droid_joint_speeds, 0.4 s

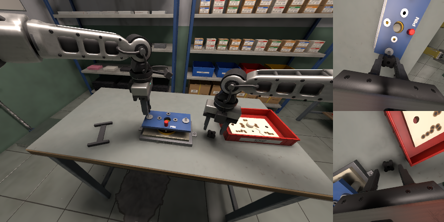R joints 102 45 -108 107 -84 79 -99, 431 -185 50, 0 0 -100, -37 -93 0, 52. L joints 114 25 -110 91 -69 81 151, 462 88 127, 0 0 -100, -100 1 0, 31. Torso joints 368. Base. Head 1 40. Camera 125 1 400, 76 2 -64, 2 -100 0

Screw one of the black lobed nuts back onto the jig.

[0.00, 0.00, 0.00, 0.00, 0.00, 0.00, 0.00, 0.52, -0.02, -0.05, -0.01, -0.01, -0.01, -0.02, 0.05, 0.80, 0.000, 0.000, 0.000, 0.000, 0.00, 0.00]
